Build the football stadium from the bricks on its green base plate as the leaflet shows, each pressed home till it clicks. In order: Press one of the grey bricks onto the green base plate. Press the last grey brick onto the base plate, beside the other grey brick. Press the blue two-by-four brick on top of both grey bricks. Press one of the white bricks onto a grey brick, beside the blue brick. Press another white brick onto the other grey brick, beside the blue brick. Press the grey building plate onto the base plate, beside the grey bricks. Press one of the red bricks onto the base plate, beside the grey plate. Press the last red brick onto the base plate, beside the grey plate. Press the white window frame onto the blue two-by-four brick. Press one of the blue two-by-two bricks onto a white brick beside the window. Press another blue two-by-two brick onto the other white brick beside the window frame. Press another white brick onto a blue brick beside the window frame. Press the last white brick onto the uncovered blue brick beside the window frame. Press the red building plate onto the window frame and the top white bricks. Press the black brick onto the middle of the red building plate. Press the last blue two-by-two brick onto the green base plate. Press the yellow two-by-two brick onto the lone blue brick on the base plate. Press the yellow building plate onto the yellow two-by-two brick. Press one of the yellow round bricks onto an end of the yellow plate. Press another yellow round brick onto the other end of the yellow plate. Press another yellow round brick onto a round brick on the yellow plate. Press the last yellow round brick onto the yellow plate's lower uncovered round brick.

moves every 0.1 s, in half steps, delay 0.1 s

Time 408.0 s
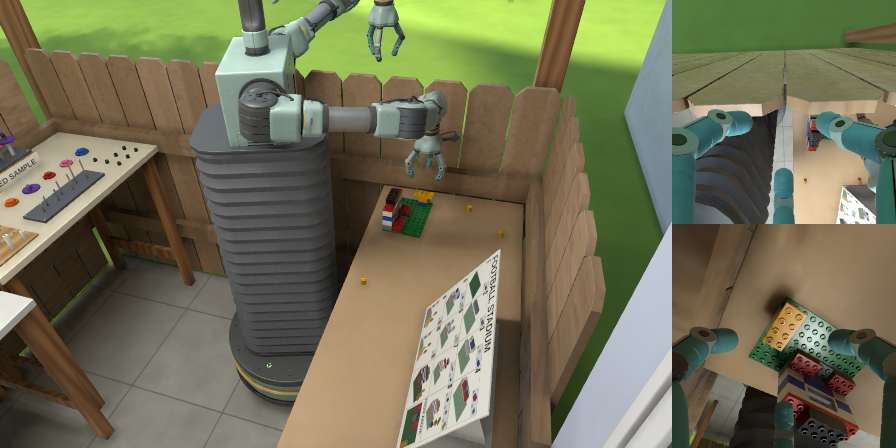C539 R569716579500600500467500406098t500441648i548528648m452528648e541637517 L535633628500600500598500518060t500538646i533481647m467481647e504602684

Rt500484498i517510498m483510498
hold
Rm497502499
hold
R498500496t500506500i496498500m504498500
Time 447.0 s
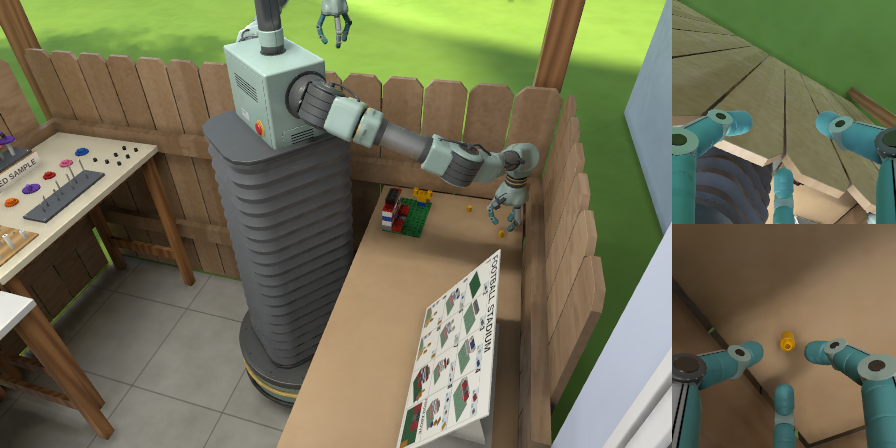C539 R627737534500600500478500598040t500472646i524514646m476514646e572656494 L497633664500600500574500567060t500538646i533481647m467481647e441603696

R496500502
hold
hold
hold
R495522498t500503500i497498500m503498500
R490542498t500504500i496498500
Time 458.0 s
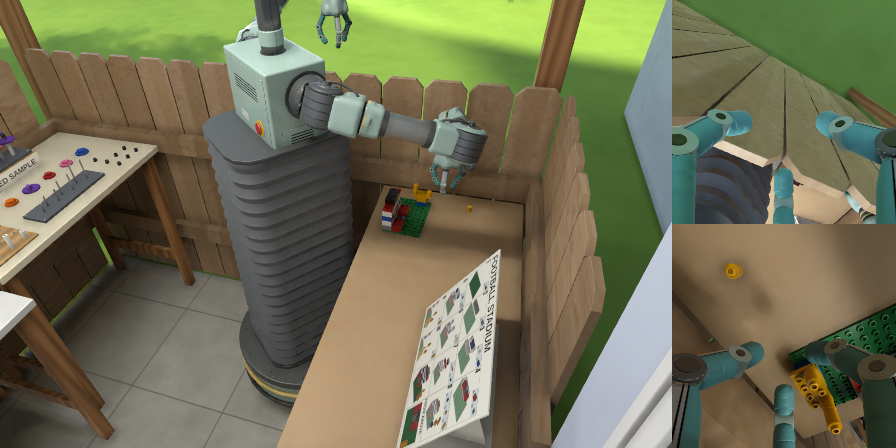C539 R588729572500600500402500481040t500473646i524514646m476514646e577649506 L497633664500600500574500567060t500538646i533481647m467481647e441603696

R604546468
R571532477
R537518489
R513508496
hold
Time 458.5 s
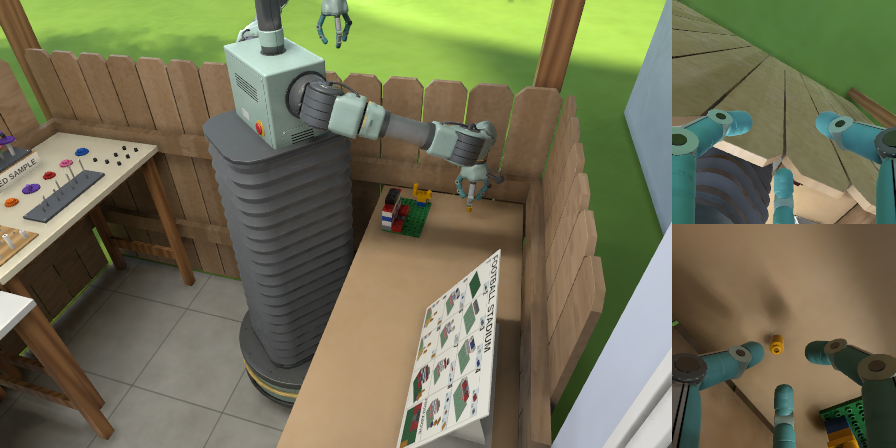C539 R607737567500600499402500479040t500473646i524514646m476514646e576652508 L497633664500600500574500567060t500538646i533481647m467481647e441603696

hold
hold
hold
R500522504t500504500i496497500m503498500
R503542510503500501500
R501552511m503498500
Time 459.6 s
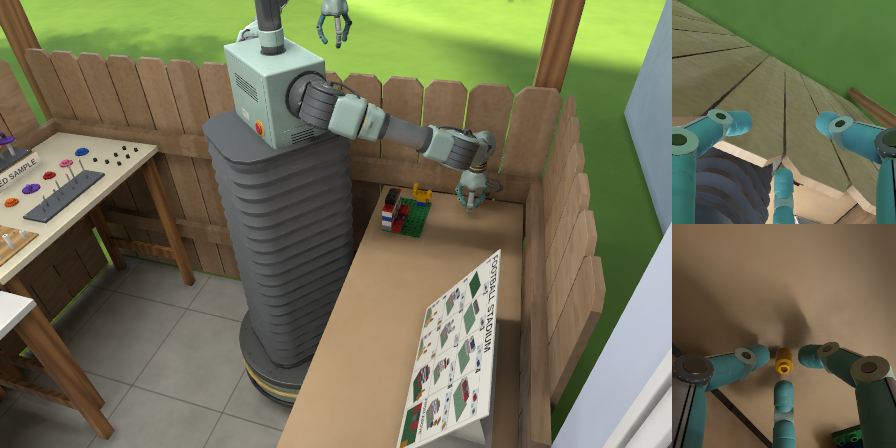C539 R607746568500600500402500479028t500478646i518511646m481511645e574658513 L497633664500600500574500567060t500538646i533481647m467481647e441603696

Rt500501500i499499500m501500500
Rt500497502i504502502m497502502
Rm495503503
Rt500502501i499500502m500500502
R497502499t500505500i496498500m503498500
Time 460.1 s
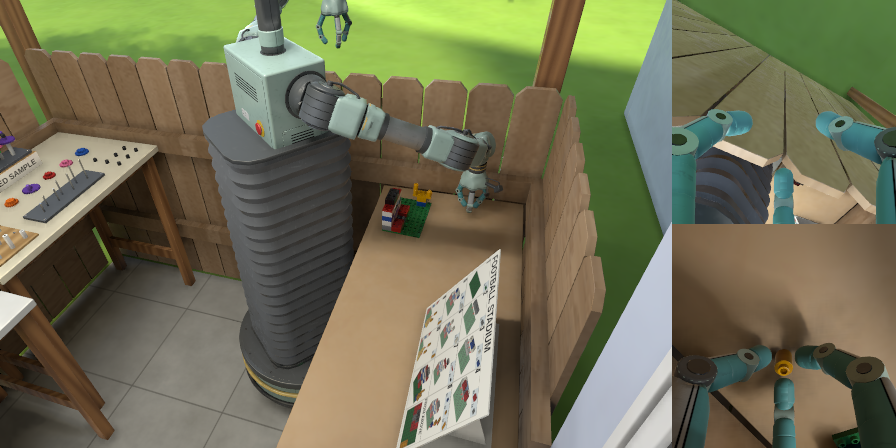C539 R607746568500600501402500479026t500479647i518510646m482511646e574658513 L497633664500600500574500567060t500538646i533481647m467481647e441603696

Rt500506500i495497500m504498500
Rt500505500i495497500m504497500
R497500499497500499500t500505500i495497500m504498500
Rt500505500i495497500m504497500
Rt500501499i498499499m501499499
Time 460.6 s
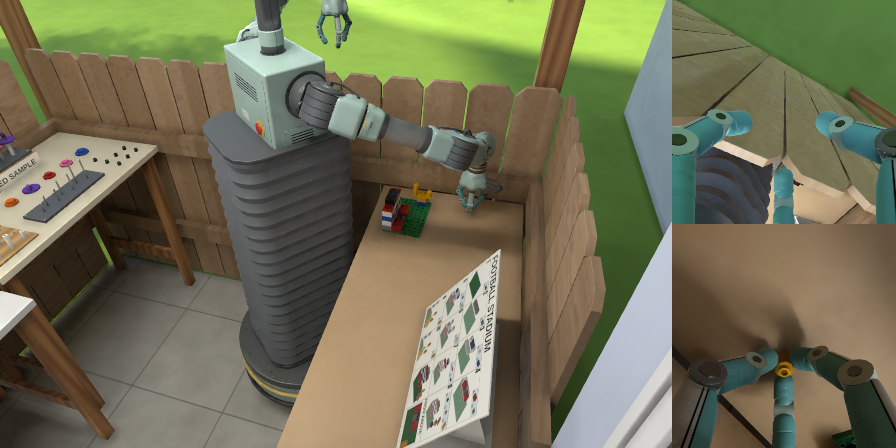C539 R607746568500600500402500479014t500486647i512507647m486508647e574658513 L497633664500600500574500567060t500538646i533481647m467481647e441603696

R499502498t500505497i492495495m507496496
Rt500510494i486492491m513493492
Rt500513493i483490489m517491490
R499498498i484491490
R497484499m516491491
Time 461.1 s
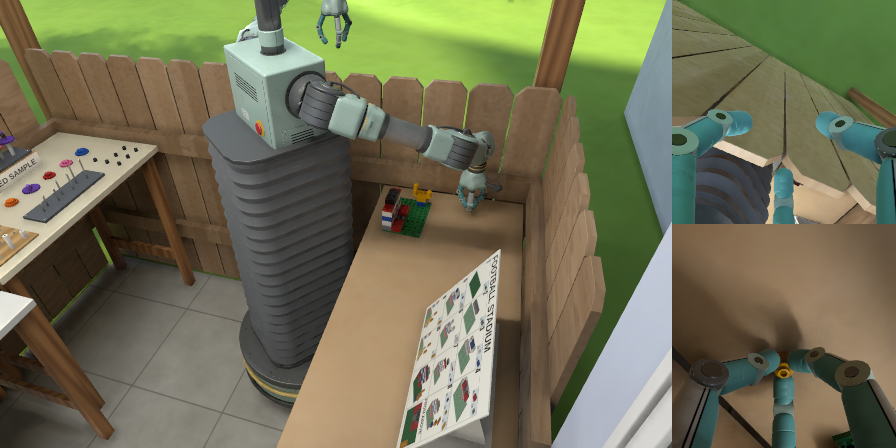C539 R607746569500600499402500479010t500487646i510506646m487507646e574658514 L497633664500600500574500567060t500538646i533481647m467481647e441603696

R496468497
R488454499
R477446502502496499500
R446442508501482502500
R417440513501466502500
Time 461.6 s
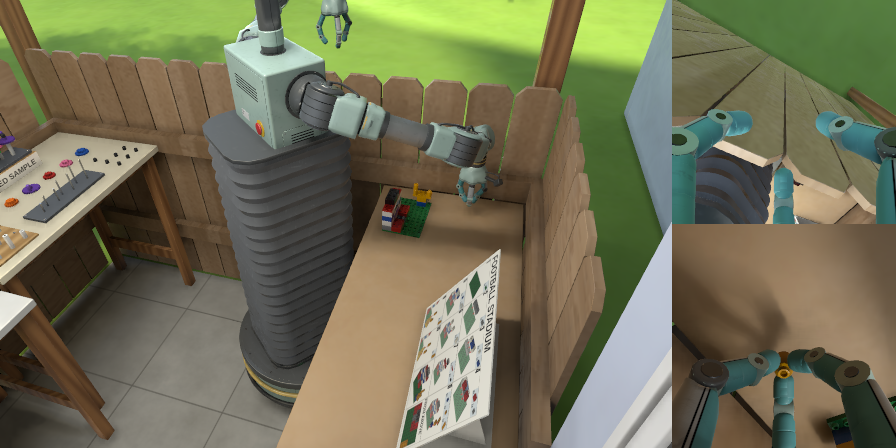C539 R606739569500600500402500478010t500488646i510506646m487507646e575654511 L497633664500600500574500567060t500538646i533481647m467481647e441603696

R395444517500454500500
R385448520500450500500
R383456519500450500500
R385466520501452502500
R411484514501464502500
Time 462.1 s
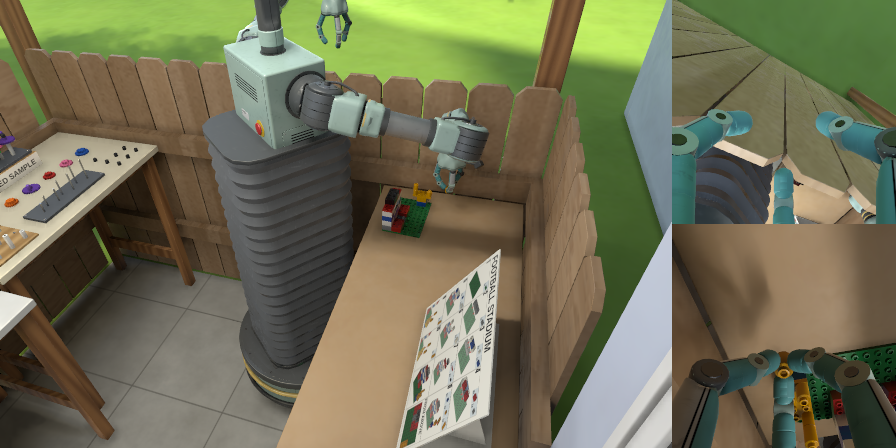C539 R585727572501600500414501450010t500488646i510506646m487507646e577647506 L497633664500600500574500567060t500538646i533481647m467481647e441603696

R441502511501480502500
R473510504
hold
R496504497
hold
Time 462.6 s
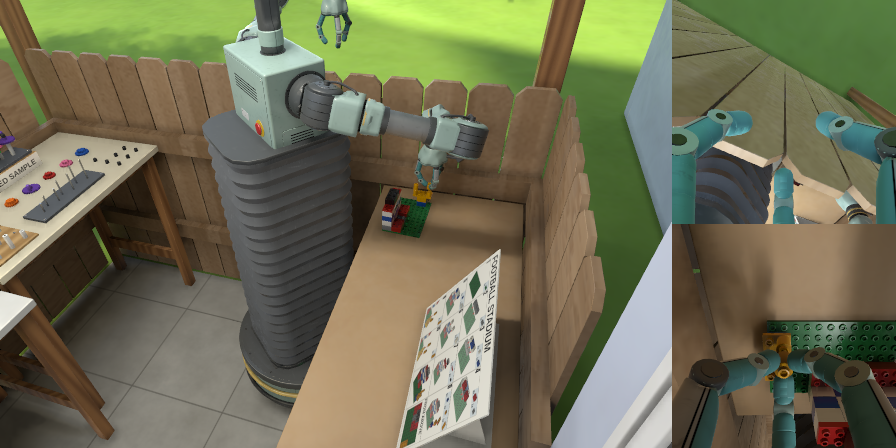C539 R573726575500600501423501436010t500488646i510506646m487507646e577647507 L497633664500600500574500567060t500538646i533481647m467481647e441603696

hold
R499508498
R499514498497500499500
R499516498
hold
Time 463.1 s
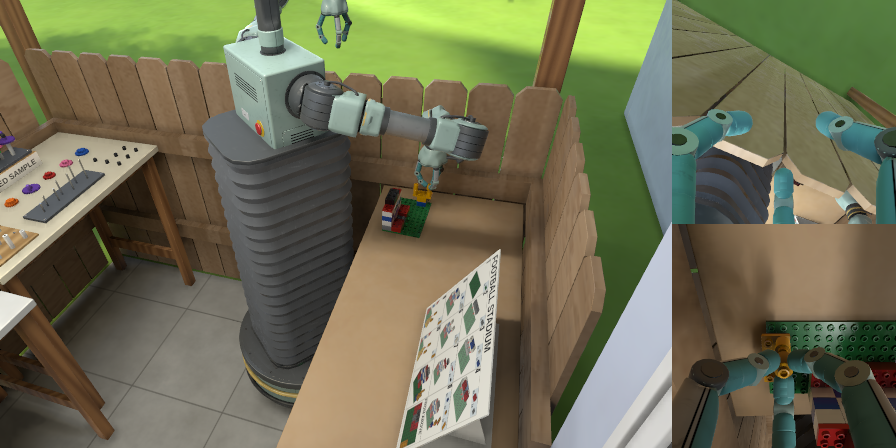C539 R573727575500600501423500436010t500488646i510506646m487507646e577647507 L497633664500600500574500567060t500538646i533481647m467481647e441603696

R499506498
R500504496
R503504496
hold
R503504501
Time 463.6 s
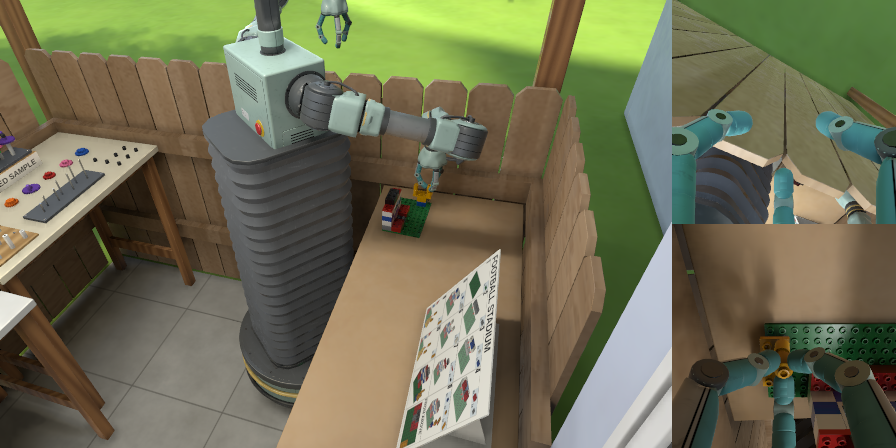C539 R573728574500600500423500436010t500488646i510506646m487507646e577648508 L497633664500600500574500567060t500538646i533481647m467481647e441603696

hold
R499504503
R496504502
R496504500
R494502496
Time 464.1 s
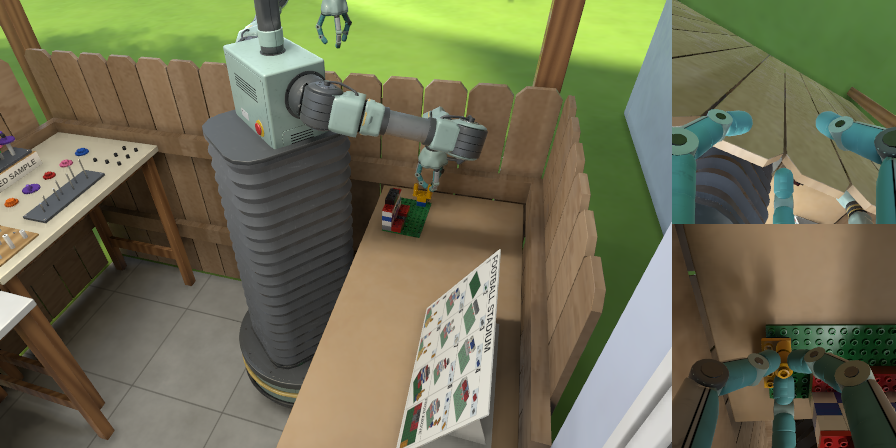C539 R573728575500600500423500436010t500488646i510506646m487507646e577648508 L497633664500600500574500567060t500538646i533481647m467481647e441603696

R496502495
R498504496
hold
hold
R499506498
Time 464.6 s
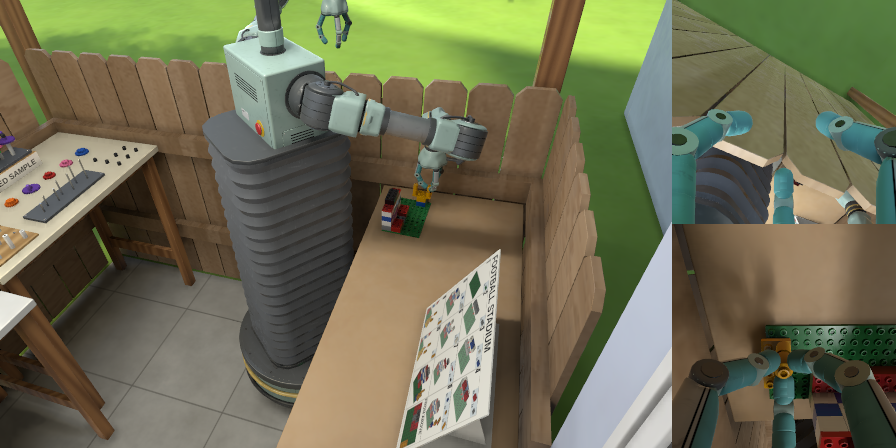C539 R573728575500600500423500436010t500488646i510506646m487507646e577648508 L497633664500600500574500567060t500538646i533481647m467481647e441603696

hold
hold
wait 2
R499508498
R499510498
R499510498
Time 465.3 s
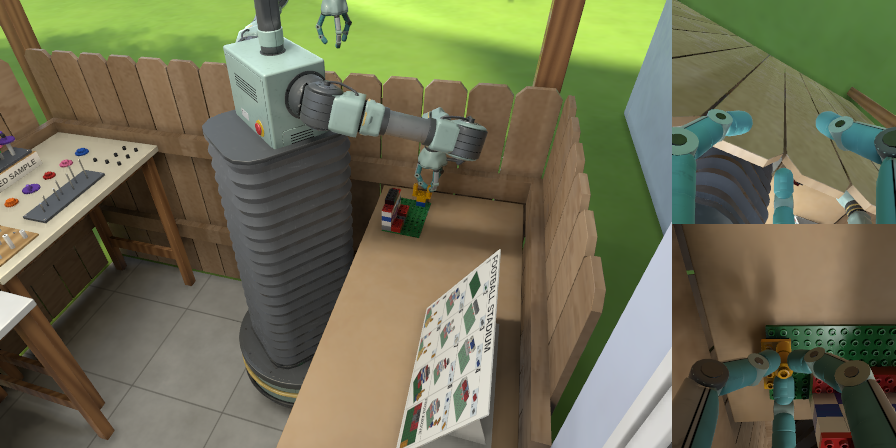C539 R573728575500600500423500436010t500488646i510506646m487507646e577648508 L497633664500600500574500567060t500538646i533481647m467481647e441603696

R499508498
hold
R499510498
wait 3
R499504498t500506497i492495496m508495496
Rt500501500i499500500m501500500
R499506498t500498500i501501500m499501500
Rt500497500i502501500m498501500
Rt500496500i503501500m497501500
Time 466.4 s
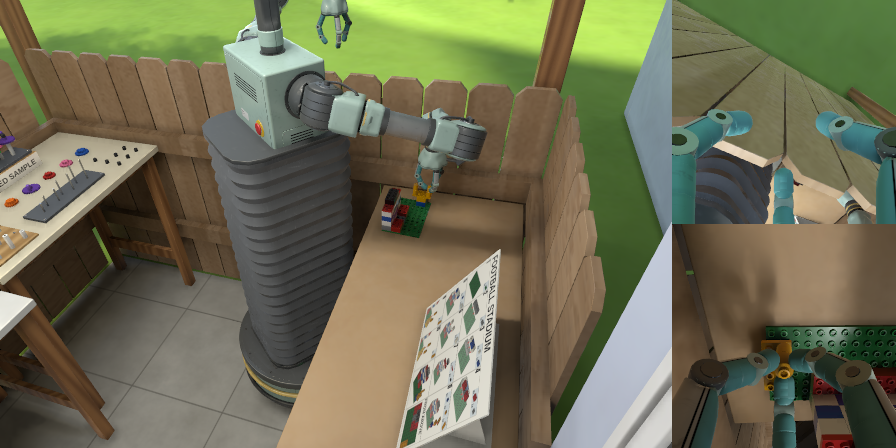C539 R573729575500600500423500436013t500487646i511507647m486508646e577648508 L497633664500600500574500567060t500538646i533481647m467481647e441603696

Rt500492500i509505500m493504500
Rt500484500i515509500m485508500
R496498497t500480500i518511500m483510500
R496488497i514508500m486508500
R499474498m490506500
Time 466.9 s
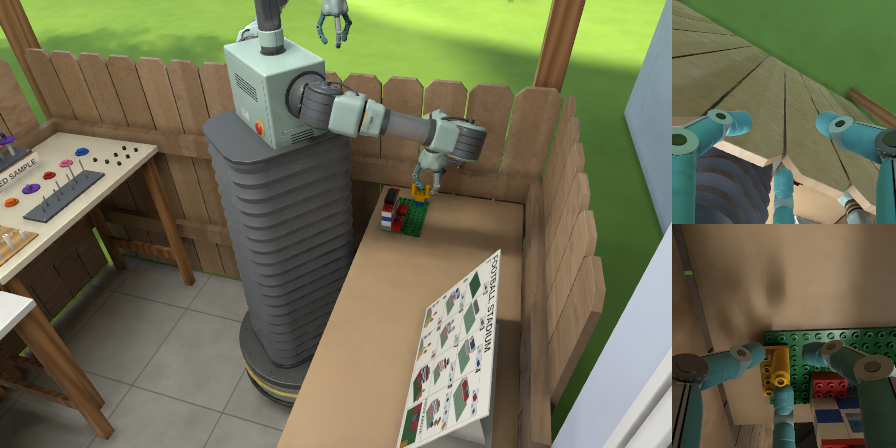C539 R573730575500600500423500436043t500470646i525515647m474515646e577649508 L497633664500600500574500567060t500538646i533481647m467481647e441603696

R499454498m495503500
R499438498m500500501
R499430498m502499500
R499426498
R499428498
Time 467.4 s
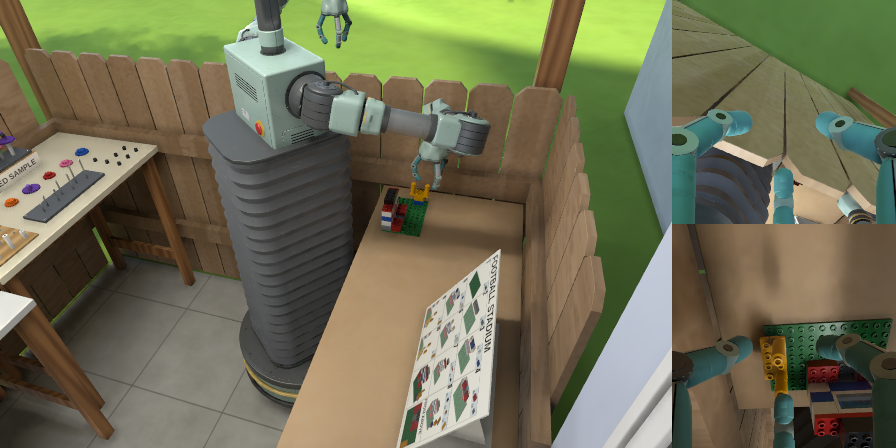C539 R573720575501600500423500436061t500462646i533519647m466520647e578643507 L497633664500600500574500567060t500538646i533481647m467481647e441603696

R499430498m501500500
R497452499501498502500
hold
hold
hold
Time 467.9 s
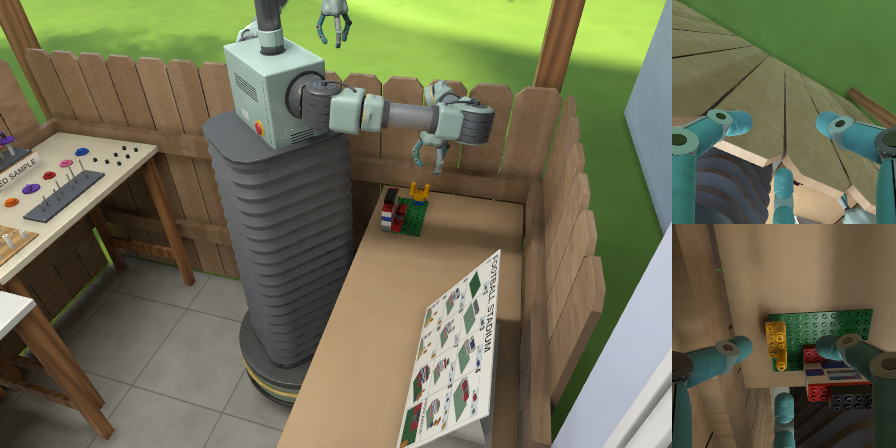C539 R573707575500600500423500436060t500462646i533519647m467519646e579635506 L497633664500600500574500567060t500538646i533481647m467481647e441603696

hold
hold
hold
hold
hold
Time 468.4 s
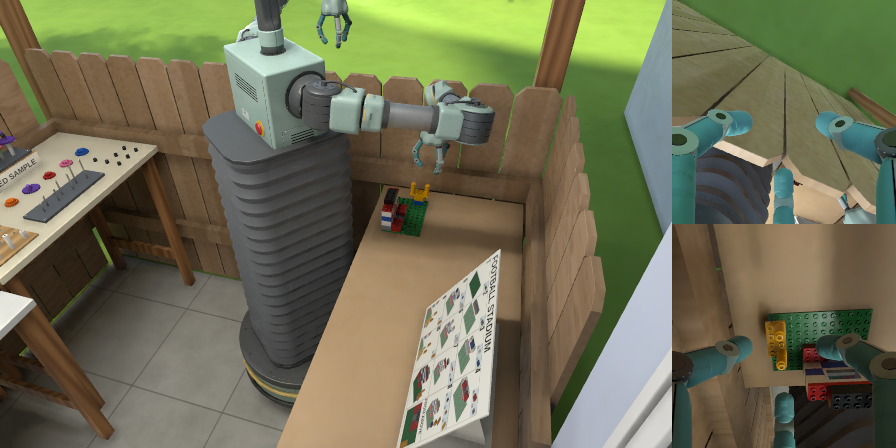C539 R573707575500600500423500436060t500462646i533519647m467519646e579635506 L497633664500600500574500567060t500538646i533481647m467481647e441603696

hold
hold
hold
hold
hold
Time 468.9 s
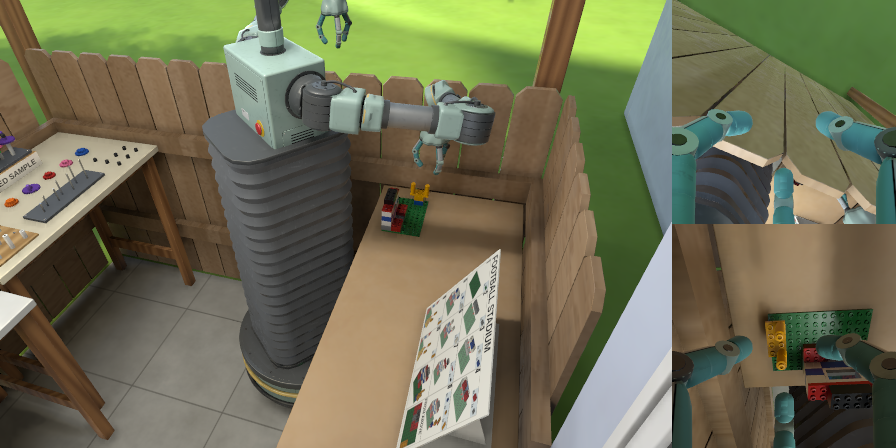C539 R573707575500600500423500436060t500462646i533519647m467519646e579635506 L497633664500600500574500567060t500538646i533481647m467481647e441603696

done
